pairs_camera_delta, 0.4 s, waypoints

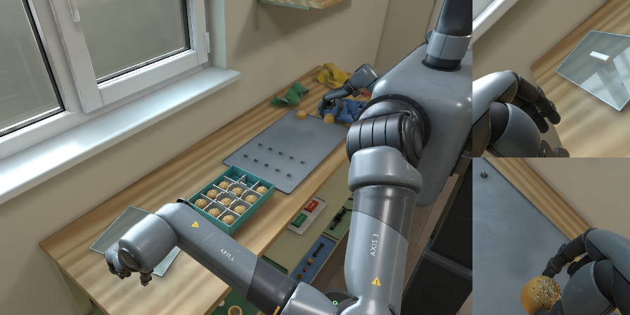R 393 -178 1431, 2 80 59, -86 -29 42, 21, tips 16 20 123, 26 72 125, 6 44 69, -13 41 60. L -213 252 735, 1 81 59, 77 37 -52, 29, tips 17 -24 123, 26 -70 125, 6 -70 124, -13 -40 67. Base. Camera 801, -1 -81 -59

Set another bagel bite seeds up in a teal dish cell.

R: position x=-36 y=+10 z=-37 rotation rx=-0.2 ry=+0.9 rz=+0.4 grip=-14 thumb thumb_x=+2 thumb_y=+10 thumb_z=-2 index index_x=-1 index_y=-10 index_z=-2 middle middle_x=+0 middle_y=+0 middle_z=-3 ring ring_x=+0 ring_y=+1 ring_z=-3 | L: position x=+0 y=-1 z=+0 grip=+1 thumb thumb_x=+0 thumb_y=+0 thumb_z=+0 index index_x=+0 index_y=+0 index_z=-1 middle middle_x=+0 middle_y=+0 middle_z=+0 ring ring_x=+0 ring_y=+0 ring_z=+0 | base forward=+0 left=+0 turn_left=+0.0
